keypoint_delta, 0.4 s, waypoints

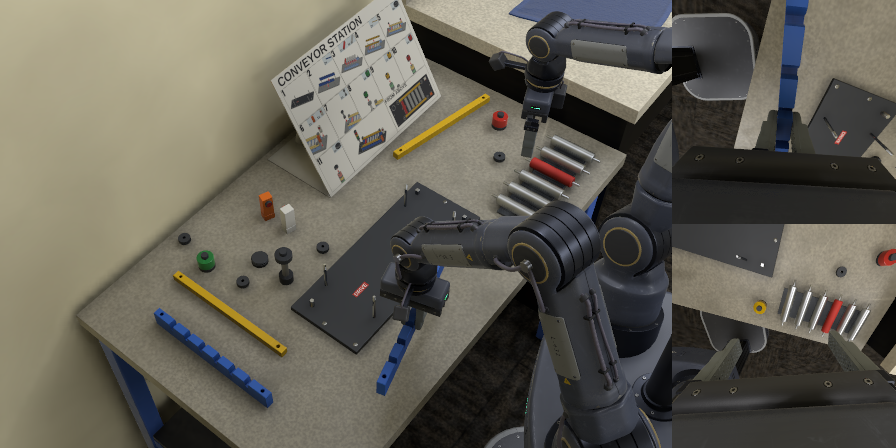R 342 1179 1196, 0 100 0, 31 0 95, 110. L 96 1312 853, 0 100 0, -91 0 41, 16. Base. Camera 1447, -3 77 64, 100 3 0

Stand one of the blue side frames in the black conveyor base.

R498501501 L498500501515501493487501506 B540488400
